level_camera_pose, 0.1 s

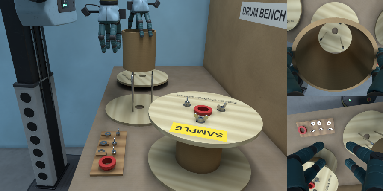R -110 156 781, 0 100 0, 10 0 100, 38, tips 19 -27 131, 19 27 131, -19 27 131, -19 -27 131. L -17 138 987, 0 100 0, 37 0 -93, 112, tips 18 76 125, 19 -77 124, -19 -77 124, -19 77 124. Base. Camera 1299, 0 40 92, 100 0 0
R473539445500600500510500600038t500500500i500500500m500500500r500500500 L496535497500600500537500407112t500500500i500500500m500500500r500500500 B500500500

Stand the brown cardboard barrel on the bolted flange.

Rt500500499 L496536497500600500537500407112t499484507i500519508m500525509r500485506
